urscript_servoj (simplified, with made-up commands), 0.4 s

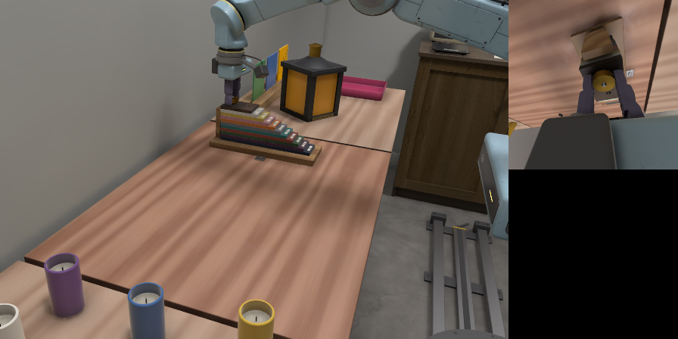R joints -2 69 -15 46 -6 79 -28, 762 -44 120, 0 1 -100, -9 -100 -1, 27. Torso joints 540. Base. Camera 357 951 459, 28 -85 -44, -94 -34 5
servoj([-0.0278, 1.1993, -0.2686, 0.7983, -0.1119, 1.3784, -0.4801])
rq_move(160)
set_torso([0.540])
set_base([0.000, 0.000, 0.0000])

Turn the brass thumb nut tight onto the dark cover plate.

servoj([-0.0537, 1.2677, -0.4422, 0.6838, 0.0238, 1.4928, 0.3025])
rq_move(194)
set_base([0.000, 0.000, 0.0001])
